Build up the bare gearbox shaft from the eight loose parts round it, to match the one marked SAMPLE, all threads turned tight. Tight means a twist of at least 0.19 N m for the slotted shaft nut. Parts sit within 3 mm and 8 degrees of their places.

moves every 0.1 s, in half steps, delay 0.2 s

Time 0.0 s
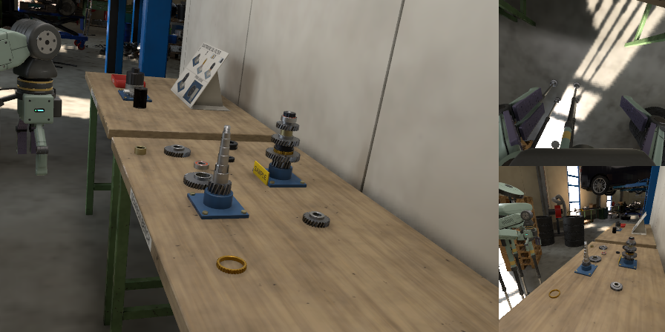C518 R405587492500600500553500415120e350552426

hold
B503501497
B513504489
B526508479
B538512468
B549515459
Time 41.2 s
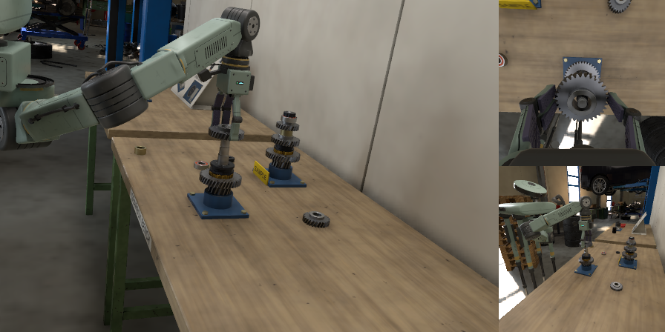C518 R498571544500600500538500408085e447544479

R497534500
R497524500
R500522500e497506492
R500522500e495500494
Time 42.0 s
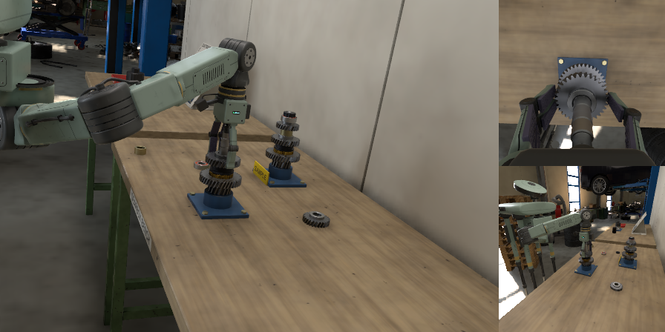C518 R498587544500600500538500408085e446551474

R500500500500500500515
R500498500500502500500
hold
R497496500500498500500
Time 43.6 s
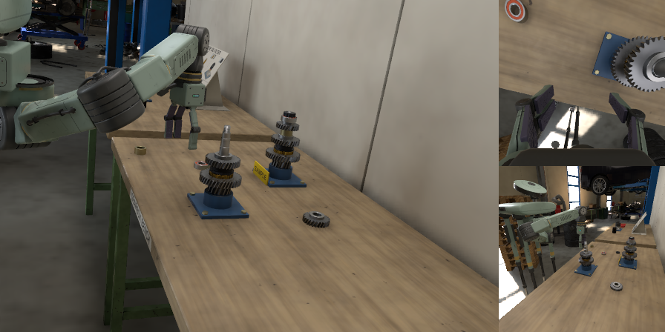C518 R471583560500600499559499419091e446546477

R447528599501468502500e544492579
R447528599500468500500e543494588
R447530599502470499500e540498595
R447528599503470500500e536500595
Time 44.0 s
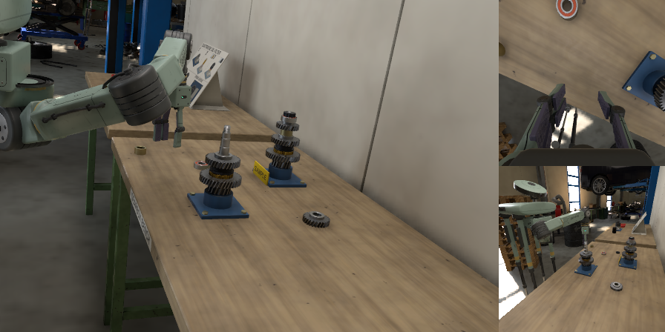C518 R460589580500600499575500434056e456545492

R445528600501470502500e532500603
R445528600501468502500
R447528599503470500500
R447528599503470500500
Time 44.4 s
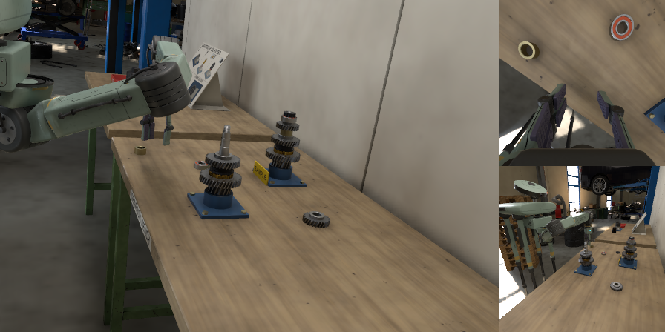C518 R447596603500600499589500454054e463544512

R447530599502470499500
R451526591502472499500
R462520570503478500500
R475514546503486500500
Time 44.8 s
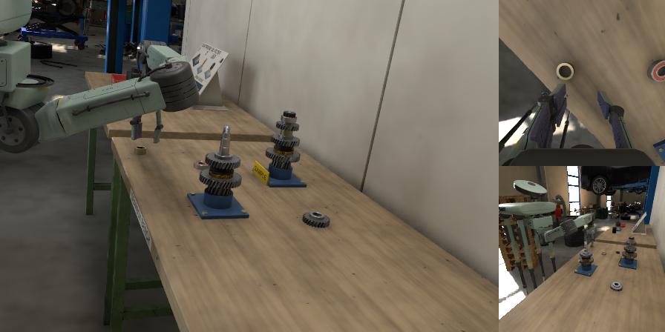C518 R438601621500600499596500472054e466546536

R488508521
R496502508500498500500
hold
hold
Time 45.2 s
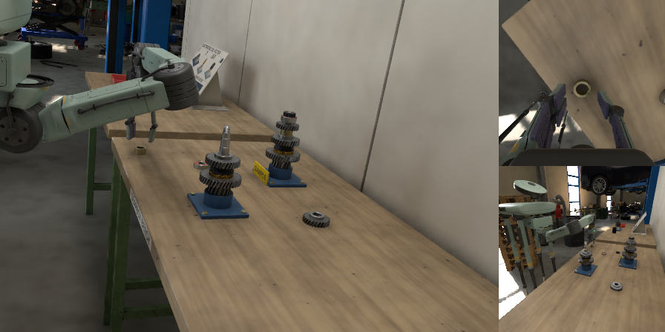C518 R432604631500600500598500483054e465548548

hold
hold
R500512500
R500526500
R500538500
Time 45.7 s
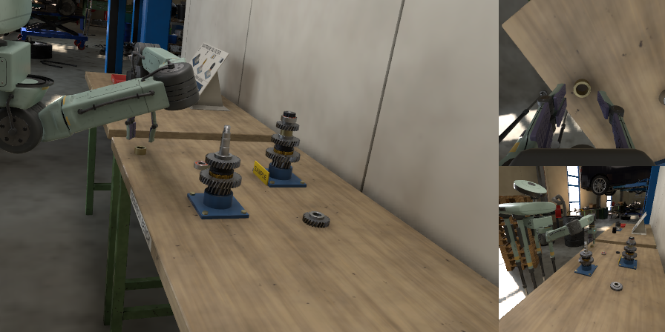C518 R432604631500600500599500483054e465548548

R501540502500500500489
R500534500e505510496
R500524500e502502496
R500512500e502502496
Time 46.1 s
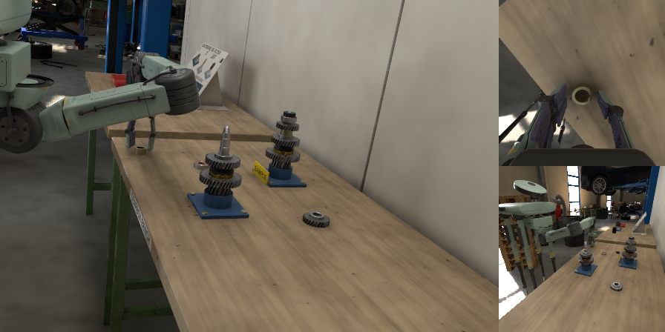C518 R432612631500600499599500483050e466551548

hold
hold
R500500500500500500479
hold
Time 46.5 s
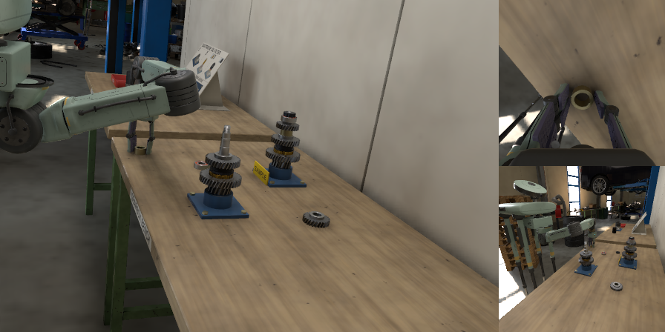C518 R432614631500600500599500483043e467552548

hold
hold
hold
hold
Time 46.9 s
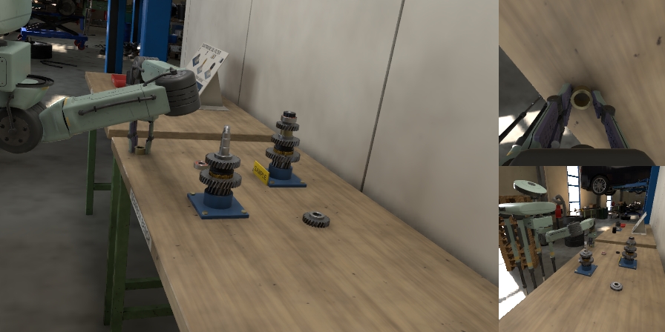C518 R432614631500600500599500483035e467552548

hold
hold
R502482499500504500500
R504462495500508500500
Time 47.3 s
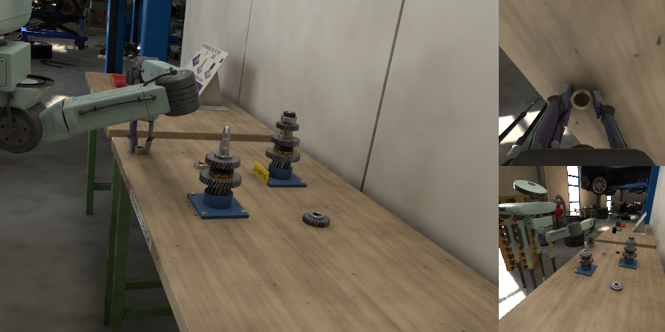C518 R432614631500600500599500483034e467552548

R516438478500516500500
R532424459500524500500e504492452
R550424436500528500500e508500427
R559440422500526500500
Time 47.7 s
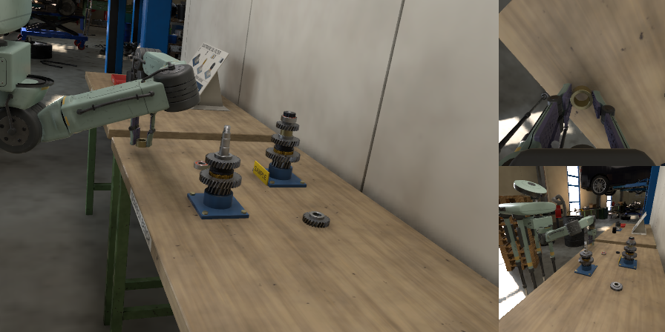C518 R434605629500600500597500475034e466549546

R564446415500526500500
R564446415498526501500
R565446417497526500500
R565446417497526500500
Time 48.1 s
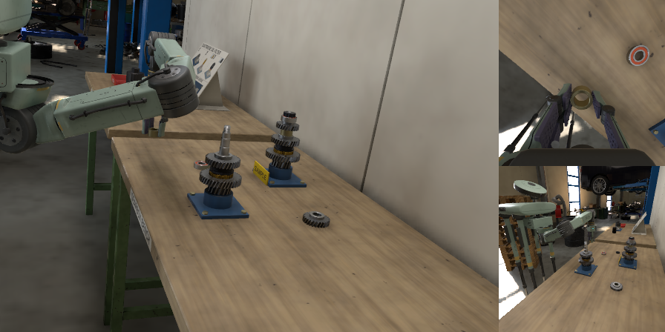C518 R446592613500600501590501457034e467548528

R564446415499526498500
R564448415500526500500e468474419
R565448417498526501500e462470426
R565446417498526501500e464476435
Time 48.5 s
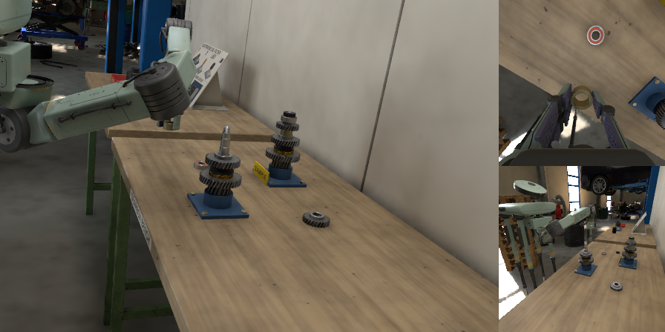C518 R459581596500600501581500441034e463545511

R564446415499526498500
R564446415499526498500
R562448416497526500500
R566446414498526501500
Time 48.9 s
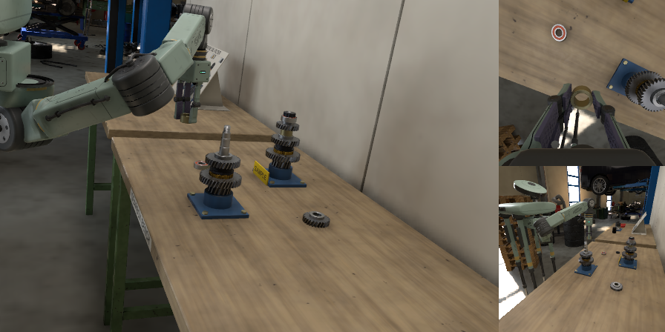C518 R472570578500600501569501427034e456541496

R566450414499526498500
R566456414499526498500e473484473
R566472414499526498500e475488473
R565490417499526498500e479494475
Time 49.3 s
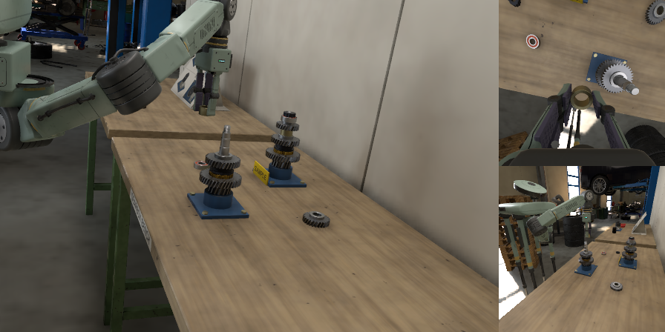C518 R485559561500600501554501416034e451539488

R551504435499520498500
R535508457499512498500
R517506480
R505504494500502500500
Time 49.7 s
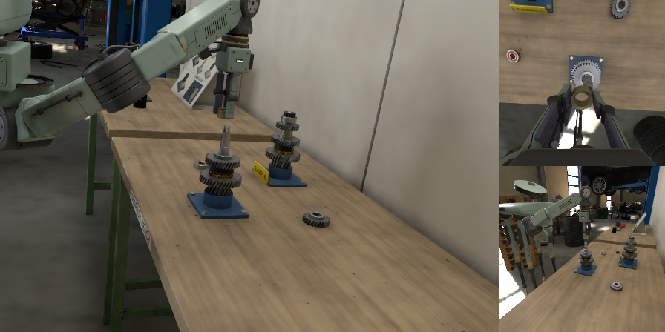C518 R497557545500600500540500408034e446538483

R500500500
hold
R500502500
R500516500
R500532500
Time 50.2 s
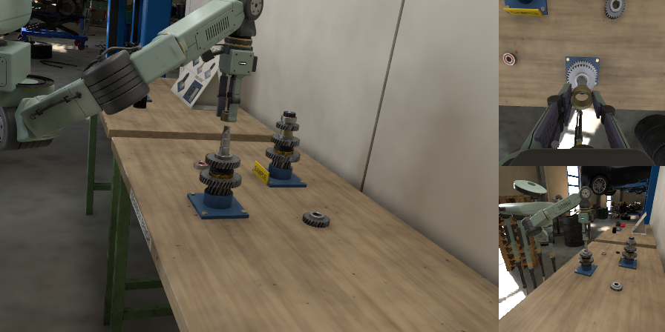C518 R498558544500600500538500408034e446539483

R500552500
R501564502
R500560500
R500550500
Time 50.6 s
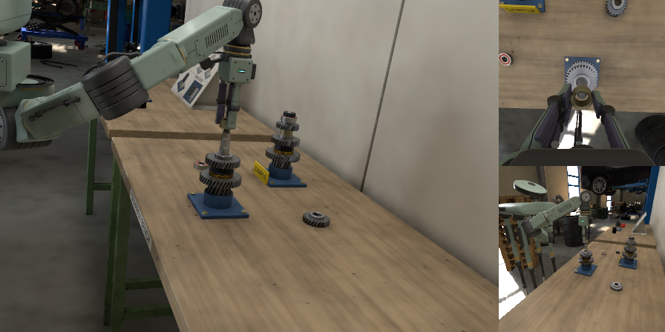C518 R498564544500600500539500408034e446542480

R500536500
R500530500
R498524501
R500522500
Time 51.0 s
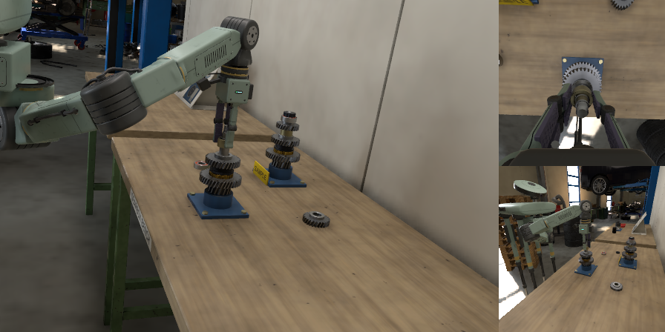C518 R498575544500600500539500408034e447547477

R500512500
hold
hold
R500500500500502500516
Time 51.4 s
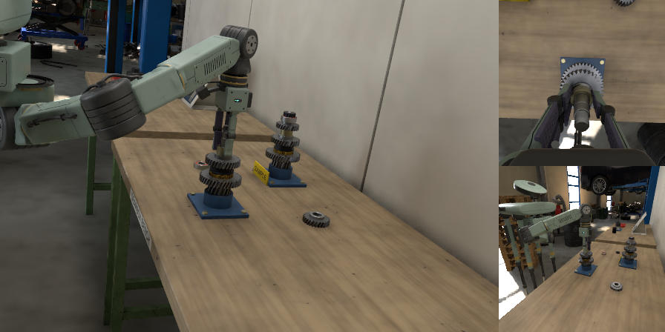C518 R498579544500600500539500408034e447550476

hold
hold
R500496500500498500500
R500484500500500500500
R500466500500502497500
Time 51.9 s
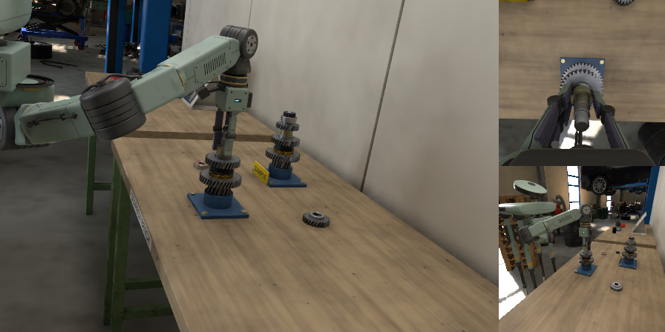C518 R498579544500600500538500407034e447550476

R500438500500506497500
R503416500502510496539
R516416501502512493500
R534440499501512492500e499462526
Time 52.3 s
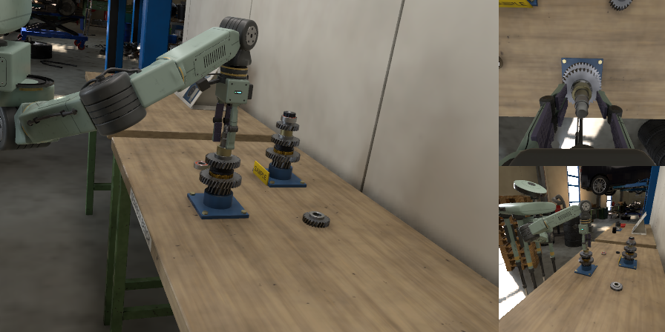C518 R498574544501600501537500407051e446546478

R560492498501512492500e511490522
R579542496502512493500e522516516
R590570493501512494500
R590574493502512493500
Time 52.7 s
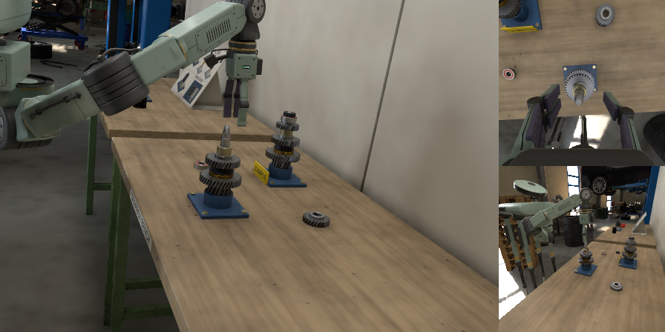C518 R505560544506600502528500404078e447540483

R588572495501510492500
R588574495501510492500
R589574496501512492500
R589574496501512492500
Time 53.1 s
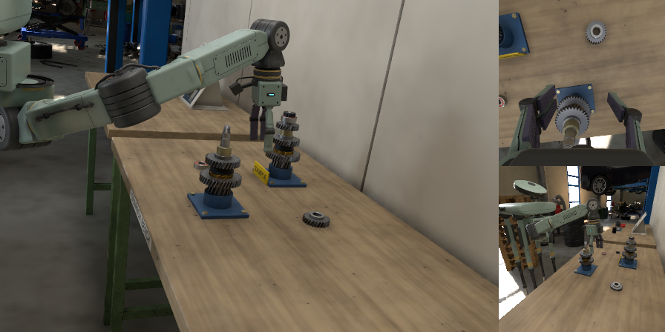C518 R520572543509600503521501402086e453546486

R588574495501510492500
R590574493500510493500
R585572494500510493500
R582568496498510491500
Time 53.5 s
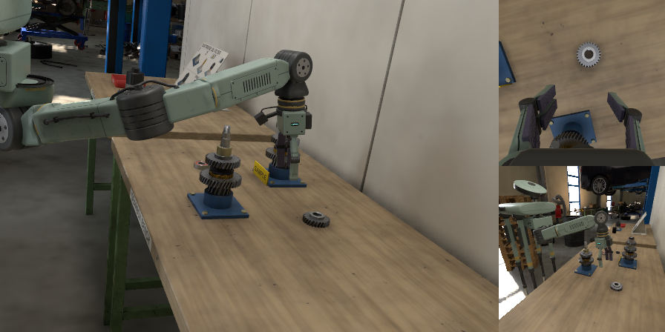C518 R541589541514599502513501401086e459554493

R565554497500508493500
R540534497500506493500
R520516497
hold
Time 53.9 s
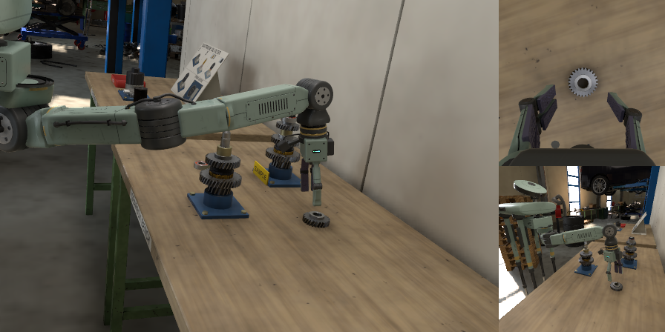C518 R557602540518598501506500400086e465560502

R503502500
hold
R500504500
R503514500
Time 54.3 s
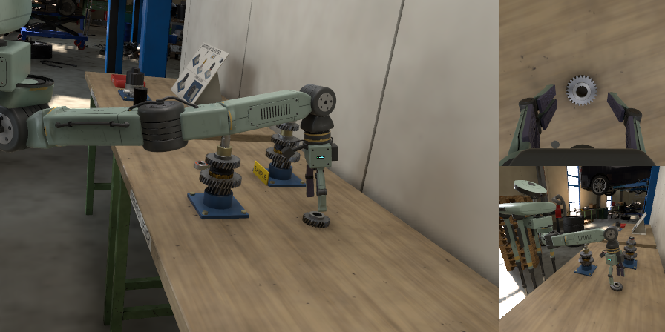C518 R559604540520598501505500400086e466561503

R506526501
R508538501
R508542501501500502489
R507536500
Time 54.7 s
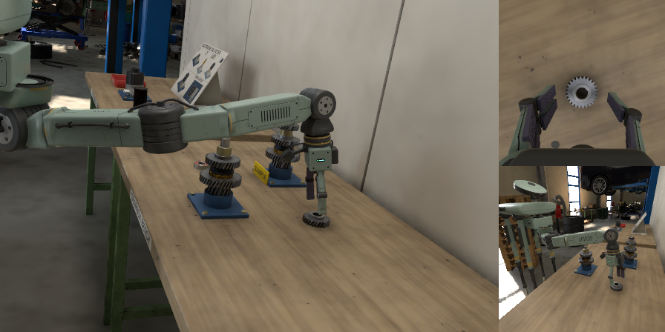C518 R560605540520598501505500400086e466563503

R506526501500500500500
R503512500
hold
hold
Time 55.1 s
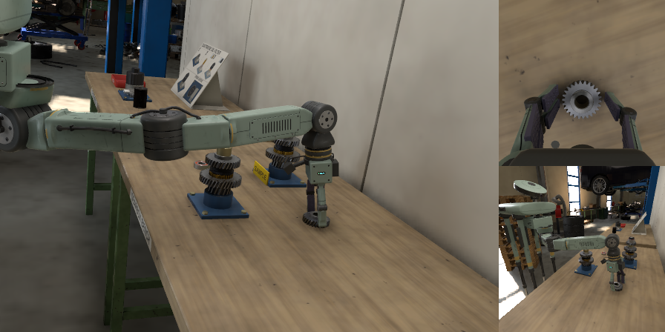C518 R561613540519598501505500400078e467566504

R500500500500500500479
hold
hold
hold
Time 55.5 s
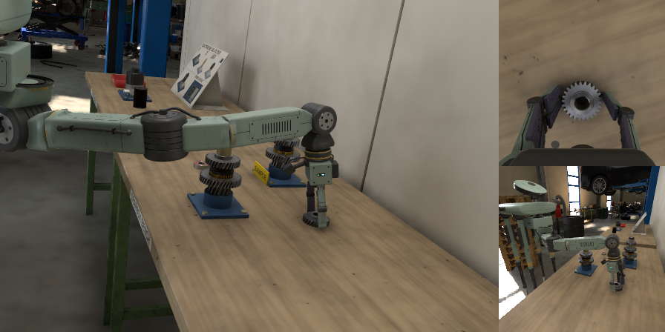C518 R561614540520598501505500400071e467567504

hold
hold
hold
hold
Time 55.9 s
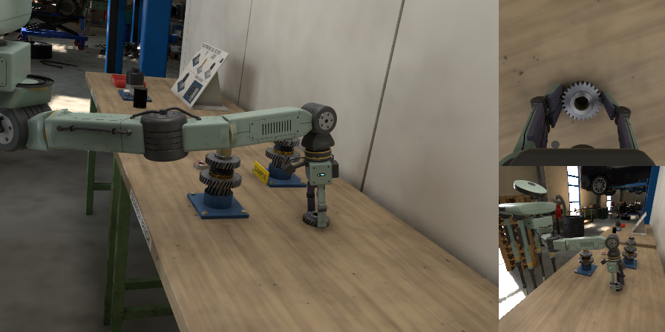C518 R561614540520598501505500400067e467567504

R500482500500496500500
R496462501500494500500
R481430501500488500500
R464406502500484500500
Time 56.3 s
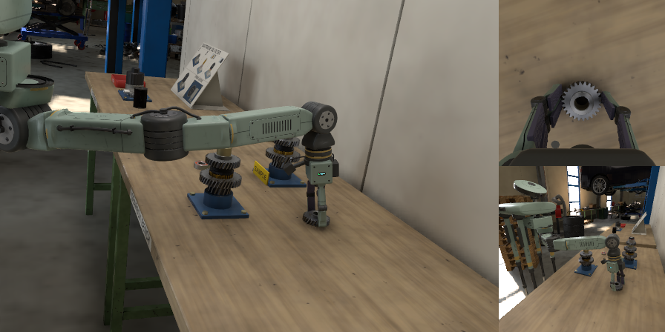C518 R561612540520598501506500400067e467566504

R444400502500480500500
R428404504500480500500
R419410505500480500500
R419412505501480502500
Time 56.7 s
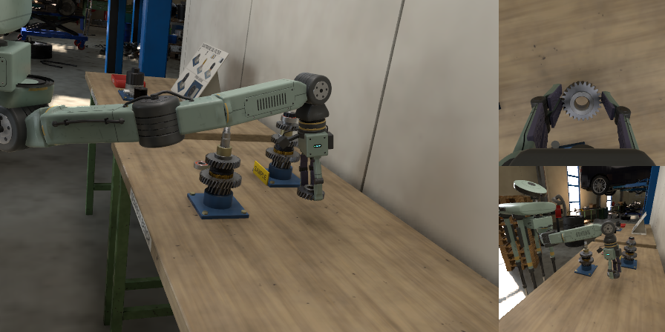C518 R553595541520598503518500402067e464558500

R419412505501480502500
R419412505500480503500
R419410505500480503500
R419412505501480502500
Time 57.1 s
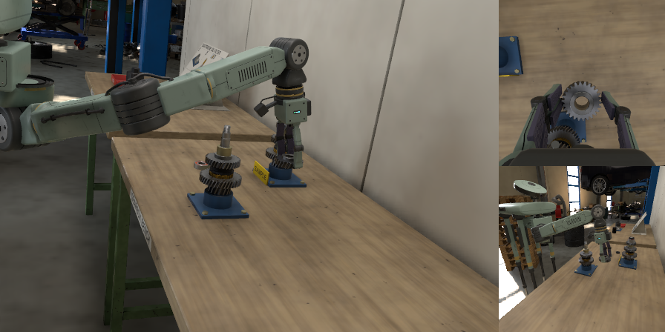C518 R539579542520598506530500404067e456550490

R414420504501480502500
R405430506500478500500
R398458506498478501500
R398486506500480503500
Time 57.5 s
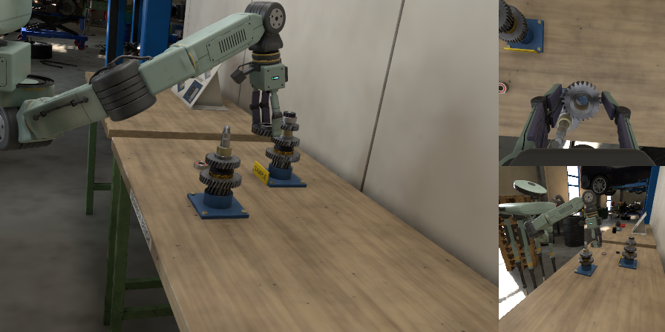C518 R519561543518598509544500410067e449542484

R419502505501484502500
R445504503501490502500
R471502501
hold
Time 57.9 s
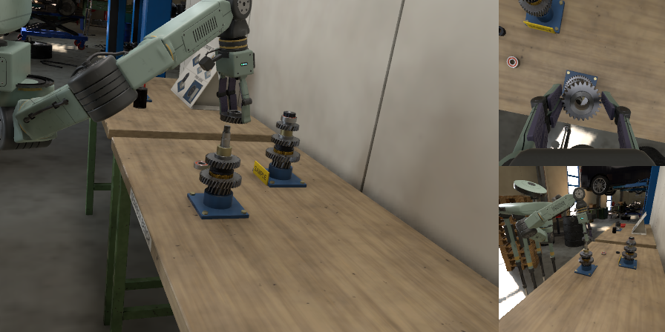C518 R502558544518598511555499416067e442541476

hold
hold
hold
R500510500
R500524500
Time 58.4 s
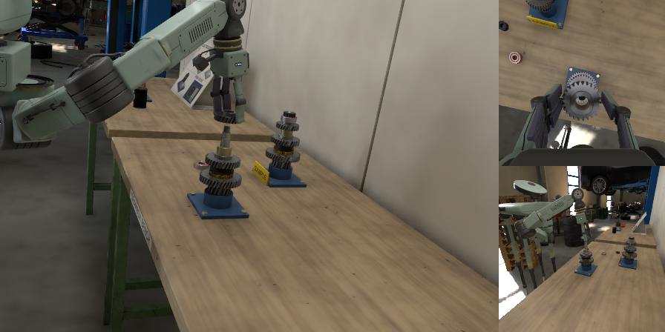C518 R499558544517598511556500417067e441542474

R500542500
R500548500
R499542498501498502500
R499530498
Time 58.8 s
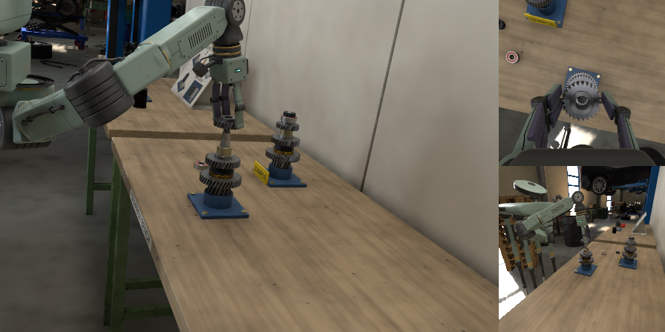C518 R499563545517598511556500417067e441544473

R500522500
R498522501
R500520500
R500516500
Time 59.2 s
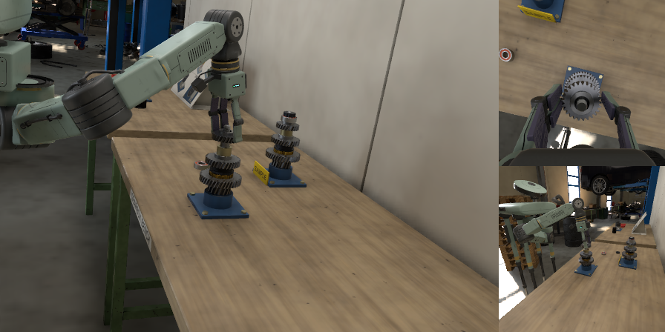C518 R499570544516598512557500418067e441549471

hold
hold
R500500500
hold
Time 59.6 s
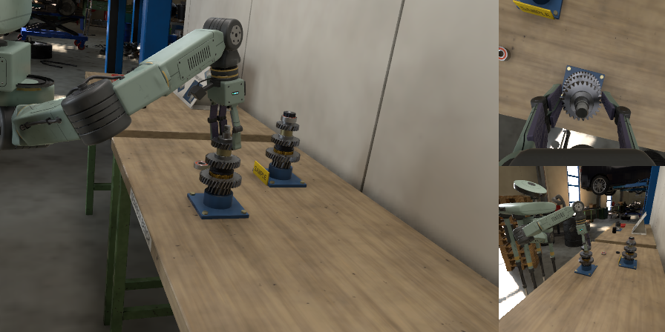C518 R499574544516598512557500418067e441550470

R500502500500502500515
hold
R500500500500502500500
hold
R501496502500498500500
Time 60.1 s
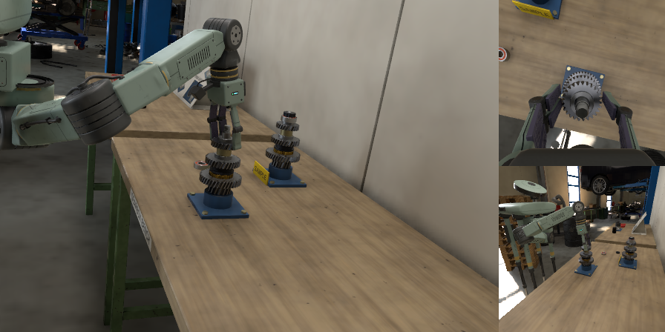C518 R499574545516598511556500417070e441550470

R510492507
R522484516
R543470531
R556462548500500500483
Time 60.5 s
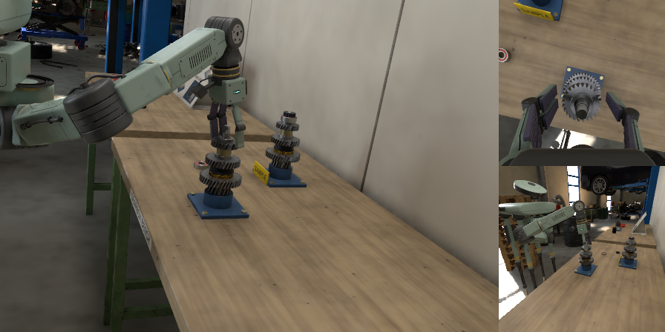C518 R500573545516598511557500418082e442550471

R538480569498496501500
R510508584495492504500
R482532590495490504500
R465546588496490505500
